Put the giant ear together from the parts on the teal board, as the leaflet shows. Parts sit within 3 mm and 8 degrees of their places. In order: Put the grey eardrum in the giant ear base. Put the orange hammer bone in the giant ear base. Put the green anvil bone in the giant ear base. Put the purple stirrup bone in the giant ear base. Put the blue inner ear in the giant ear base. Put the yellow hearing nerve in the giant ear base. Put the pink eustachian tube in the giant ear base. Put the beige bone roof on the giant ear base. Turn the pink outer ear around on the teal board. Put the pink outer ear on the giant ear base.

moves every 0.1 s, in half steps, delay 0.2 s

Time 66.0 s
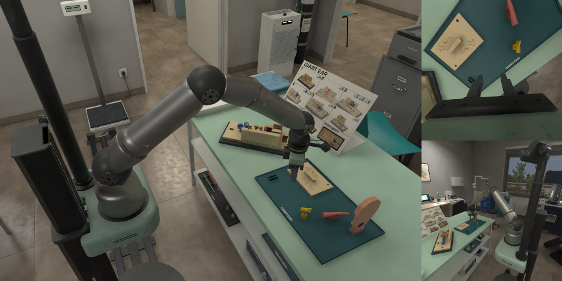C539 R572701438502600500478500403040e496595417

R526532433499498502500
R519532452500498502500
R511526472
R507520488
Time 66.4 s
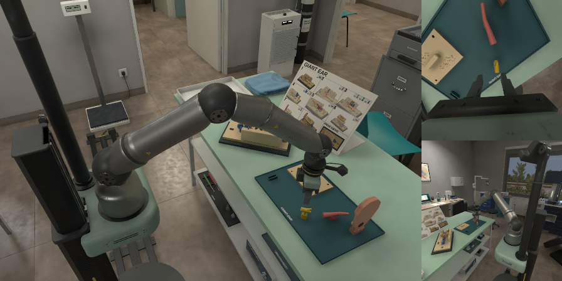C539 R577707423500600500479500402040e501600411

hold
hold
hold
hold
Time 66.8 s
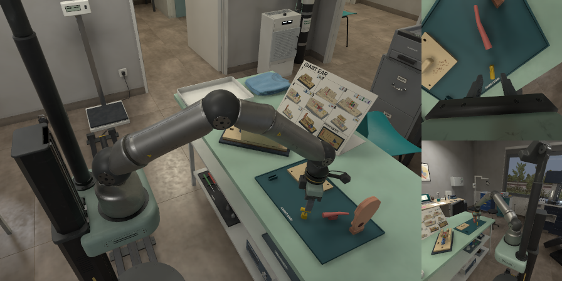C539 R579711420500600500479500402040e503604409

R498510500e502506493
R498522500
R500538498
R500550498
R498550499
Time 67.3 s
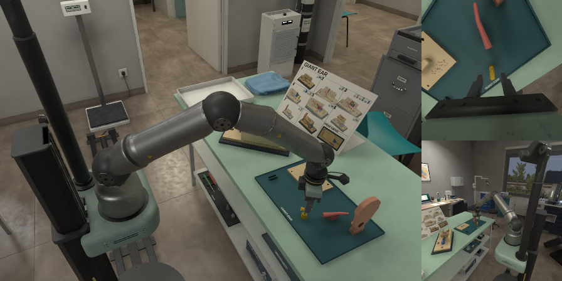C539 R578714420500600500479500402040e504606408

R500538500
R500526500
R500516500
R500508500
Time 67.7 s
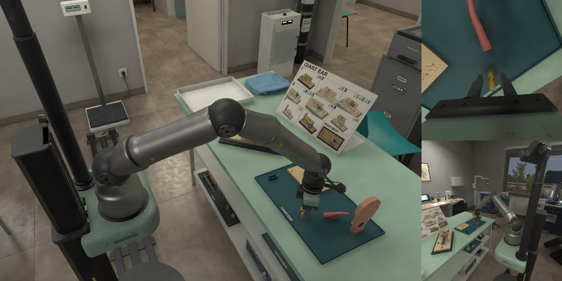C539 R578724420500600500479500402040e507611409

hold
R500500500
R500500500500500500460
hold
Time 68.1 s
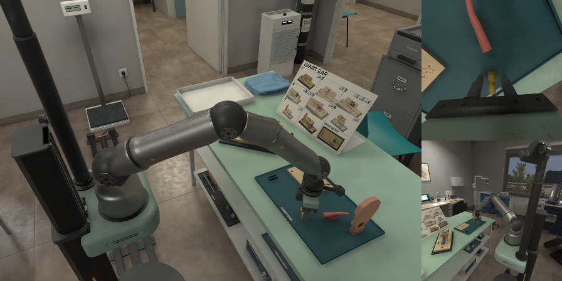C539 R578725420500600500479500402040e507612409

hold
hold
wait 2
R500486500
R497470503
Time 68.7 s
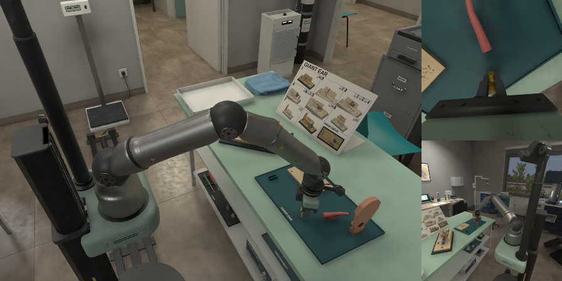C539 R578725420500600500479500402013e507612409

R488454519
R479440538500502500500
R461438564
R442446581500502500500
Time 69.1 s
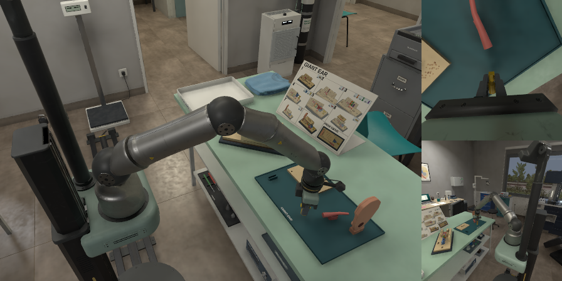C539 R577718423500600500479500402013e503604411

R430456588500504502500
R423464588
R421470586500502500500e456454536
R419472587500504500500e455458534
